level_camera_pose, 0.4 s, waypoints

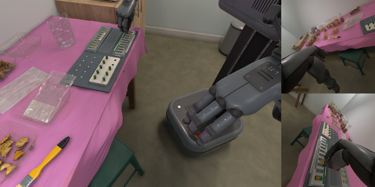R -69 409 739, -11 99 1, -53 -5 -85, 2, tips 16 38 124, 25 58 125, 6 55 124, -13 41 63. L 153 271 162, 0 100 0, 93 0 37, 96, tips 17 13 122, 29 -106 123, 6 -107 125, -18 -107 121. Camera 1206, 0 78 62, 100 -1 0
R483602435489599501447495415002t500500500i500500500m500500500r500500500 L538568290500600500593500537096t500500500i500500500m500500500r500500500

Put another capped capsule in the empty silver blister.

R484605441495600501443498418000t501505499i500497500r500500501
